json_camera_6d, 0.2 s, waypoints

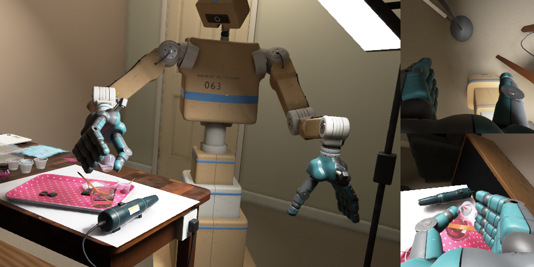R -265 76 1098, 19 72 -66, -74 -33 -58, 38, tips 0 -33 180, 43 30 184, 14 30 184, -14 30 184, -43 30 184. L 388 243 1245, -8 98 20, -99 -5 -15, 156, tips 0 97 180, 43 -93 183, 14 -93 183, -14 -93 183, -43 -93 183. Camera 455, 8 -98 -20
{"right": {"position": [-0.265, 0.076, 1.098], "rotation": [0.641, -0.604, -0.473, -0.743, -0.332, -0.582], "gripper": 0.038, "thumb": [0.000, -0.033, 0.180], "index": [0.043, 0.030, 0.184], "middle": [0.014, 0.030, 0.184], "ring": [-0.014, 0.030, 0.184], "little": [-0.043, 0.030, 0.184]}, "left": {"position": [0.388, 0.243, 1.245], "rotation": [0.132, 0.211, -0.968, -0.988, -0.051, -0.146], "gripper": 0.156, "thumb": [0.000, 0.097, 0.180], "index": [0.043, -0.093, 0.183], "middle": [0.014, -0.093, 0.183], "ring": [-0.014, -0.093, 0.183], "little": [-0.043, -0.093, 0.183]}}

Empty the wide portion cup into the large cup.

{"right": {"position": [-0.267, 0.074, 1.101], "rotation": [0.616, -0.688, -0.383, -0.758, -0.385, -0.528], "gripper": 0.035, "thumb": [0.000, -0.032, 0.180], "index": [0.043, 0.029, 0.183], "middle": [0.014, 0.029, 0.183], "ring": [-0.014, 0.029, 0.183], "little": [-0.043, 0.029, 0.183]}, "left": {"position": [0.388, 0.243, 1.245], "rotation": [0.133, 0.210, -0.969, -0.988, -0.051, -0.146], "gripper": 0.156, "thumb": [0.000, 0.097, 0.180], "index": [0.043, -0.093, 0.183], "middle": [0.014, -0.093, 0.183], "ring": [-0.014, -0.093, 0.183], "little": [-0.043, -0.093, 0.183]}}
